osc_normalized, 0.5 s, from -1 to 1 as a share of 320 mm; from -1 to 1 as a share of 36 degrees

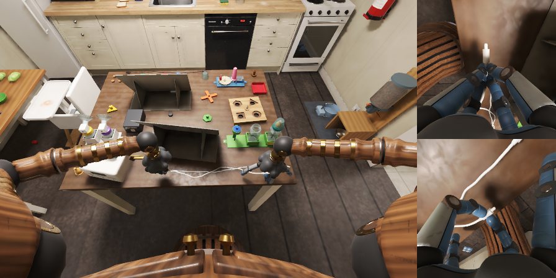R 464 -299 42, -1 0 -100, -100 1 1, 6, tips 0 -12 163, 129 0 171, 0 13 163, -116 0 177. L 471 235 68, 0 -1 -100, 70 71 0, 1, tips 0 11 182, 10 0 184, 0 -9 183, -9 1 183. Base. Head 0 57. Camera 106 -1 939, 54 0 -84, 0 -100 0

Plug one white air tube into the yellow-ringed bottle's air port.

[0.000, -0.036, -0.102, 0.000, 0.000, 0.000, 1.00, 0.000, 0.000, 0.000, 0.000, 0.000, 0.000, 0.000, 0.000, 0.000, 0.000, 0.000, 0.000, -0.001, -0.002, 0.003, 0.012, 0.002, 0.000, 1.00, 0.000, 0.000, 0.000, 0.000, 0.000, 0.000, 0.000, 0.000, 0.000, 0.000, 0.000, 0.000, 0.000, 0.000, 0.000, 0.000, 0.000]
